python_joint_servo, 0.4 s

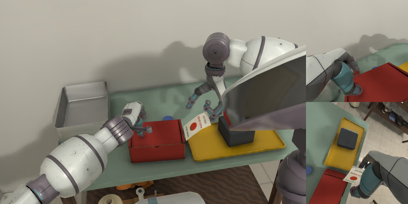R joints 104 33 -73 100 89 -102 171, 703 -24 227, 7 63 -77, -29 -73 -62, 42, tips 21 18 153, 20 107 153, 9 55 92. L joints 73 55 -59 111 21 -42 66, 801 182 127, 38 -27 -88, -90 8 -42, 50, tips 15 -18 154, 30 -88 154, 6 -88 155. Torso joints 444. Base. Camera -79 212 883, 80 -7 -60, -14 -99 -7
right.servo_j([1.820, 0.584, -1.268, 1.746, 1.560, -1.773, 2.987])
right.gripper.move(0.042)
right.move_thumb(0.021, 0.018, 0.153)
right.move_index(0.020, 0.107, 0.153)
right.move_middle(0.009, 0.055, 0.092)
left.servo_j([1.267, 0.955, -1.032, 1.933, 0.365, -0.729, 1.148])
left.gripper.move(0.050)
left.move_thumb(0.015, -0.018, 0.154)
left.move_index(0.030, -0.088, 0.154)
left.move_middle(0.006, -0.088, 0.155)
torso.move(0.444)
base.move(0.000, 0.000, 0.000)

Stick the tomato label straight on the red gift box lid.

right.servo_j([1.855, 0.605, -1.296, 1.761, 1.602, -1.764, 2.986])
right.gripper.move(0.040)
right.move_index(0.021, 0.100, 0.154)
left.servo_j([1.277, 0.957, -1.031, 1.943, 0.372, -0.740, 1.144])
left.gripper.move(0.047)
left.move_thumb(0.020, -0.024, 0.153)
left.move_index(0.030, -0.087, 0.154)
